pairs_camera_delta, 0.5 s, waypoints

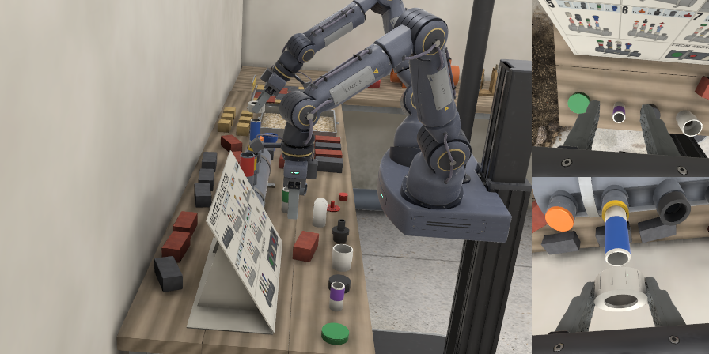R -26 -221 2014, -59 73 35, -7 38 -92, 52. L 60 68 1425, -4 92 38, 8 -38 92, 43. Base. Camera 859, 5 -92 -38

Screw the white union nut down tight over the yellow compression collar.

R: position x=-4 y=+68 z=+30 grip=-10 | L: position x=+1 y=+0 z=+0 | base forward=+0 left=+0 turn_left=+0.0
